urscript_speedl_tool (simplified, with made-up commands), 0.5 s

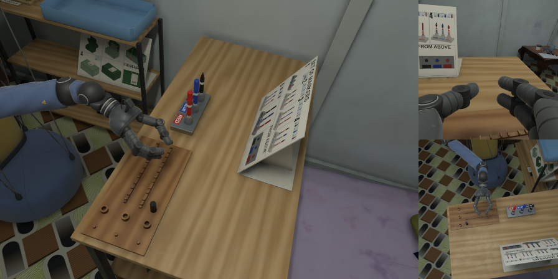R -84 738 600, 83 33 -44, -47 -1 -88, 30, tips 0 -27 177, 15 25 179, -15 26 178. Base. Camera 886, 6 76 65, 100 -8 0

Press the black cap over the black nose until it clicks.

speedl(in_tool([-0.069, 0.196, 0.072, -0.25, 0.01, 0.10]), a=5)
rq_move(205)
set_thumb([0.000, 0.000, 0.000])
set_index([0.000, 0.000, 0.000])
set_middle([0.000, 0.000, 0.000])
set_base([0.000, 0.000, 0.000])
